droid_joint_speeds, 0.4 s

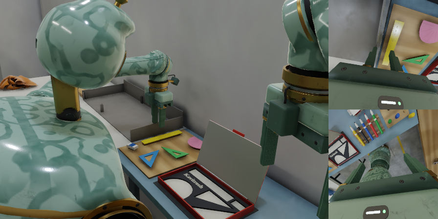R joints 158 60 -97 120 -101 142 -152, 348 -264 1132, 0 0 -100, -30 -95 0, 110. L joints 115 63 -93 98 136 -119 75, 529 370 935, 0 1 -100, 0 -100 -1, 35. Torso joints 204. Base. Camera 16 -452 1369, 51 78 -37, 84 -55 0

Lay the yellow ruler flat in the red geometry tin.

[-0.01, -0.01, 0.00, -0.01, 0.00, -0.01, 0.01, 0.00, -0.06, -0.07, 0.00, 0.06, -0.07, 0.10, 0.08, 0.68, 0.001, 0.000, 0.000, -0.003]
